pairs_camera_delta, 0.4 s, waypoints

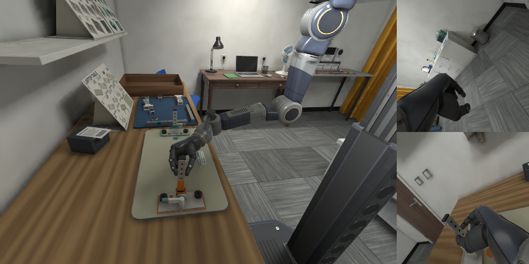R -51 118 539, 3 78 -63, -99 -5 -11, 7, tips 15 32 124, 15 62 125, 6 45 63, -10 43 56, -22 41 51. L 243 416 112, 31 77 56, -38 -44 82, 7, tips 15 -31 124, 15 -63 126, 7 -44 74, -10 -40 66, -21 -39 60. Base. Camera 1298, 5 -86 -51

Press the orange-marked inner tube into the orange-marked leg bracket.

R: position x=+0 y=+6 z=+4 grip=-7 thumb thumb_x=+1 thumb_y=+16 thumb_z=-5 index index_x=+3 index_y=-15 index_z=-5 middle middle_x=+0 middle_y=+0 middle_z=+0 ring ring_x=+0 ring_y=+0 ring_z=+0 little little_x=+0 little_y=+0 little_z=+0 | L: position x=+0 y=+0 z=+0 grip=+1 thumb thumb_x=+1 thumb_y=+0 thumb_z=+0 index index_x=+0 index_y=+0 index_z=+0 middle middle_x=+0 middle_y=+1 middle_z=-1 ring ring_x=+0 ring_y=+0 ring_z=-1 little little_x=+0 little_y=+0 little_z=+0 | base forward=+0 left=+0 turn_left=+0.0
